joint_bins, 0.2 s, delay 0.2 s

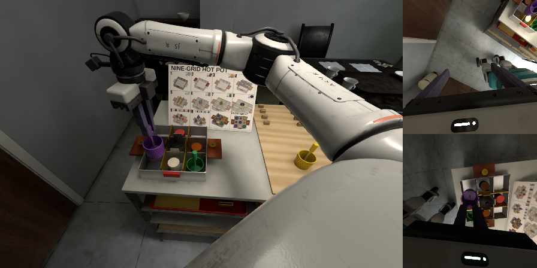R joints 94 24 -84 79 -88 99 18, 527 -118 228, 0 0 -100, 61 -80 0, 16. L joints -1 131 40 99 -40 111 -145, 302 321 497, 0 0 -100, 0 -100 0, 128. Torso joints 396. Base. Head -34 45. Camera 138 -46 568, 59 -40 -70, -57 -82 0

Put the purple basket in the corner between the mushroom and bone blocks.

128 125 128 125 127 128 127 14 128 128 128 128 128 128 128 255 128 128 128 128 128 128
